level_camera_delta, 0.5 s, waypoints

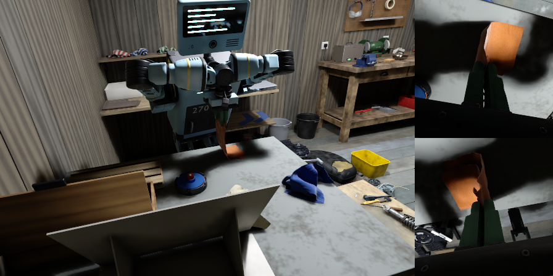R 42 378 966, -3 99 13, -97 0 -26, 4. L 22 379 1055, 2 100 -7, 97 -1 25, 4. Base. Camera 558, -3 42 91, 100 7 0

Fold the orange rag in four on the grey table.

R446548483500500500499 L446548484499500500498 B500500500
